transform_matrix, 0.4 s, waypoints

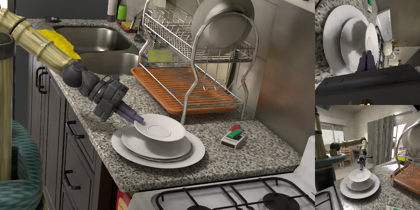R 146 -458 81, -59 -69 -42, -28 -32 91, 2. Camera -1090 86 719, 83 -40 -40, -38 -92 12
matrix: 0.760 -0.279 -0.586 0.146 -0.650 -0.320 -0.690 -0.458 0.005 0.906 -0.424 0.081; gripper: 0.002

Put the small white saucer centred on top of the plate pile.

matrix: 0.760 -0.271 -0.590 0.144 -0.650 -0.318 -0.691 -0.459 0.000 0.909 -0.418 0.046; gripper: 0.000
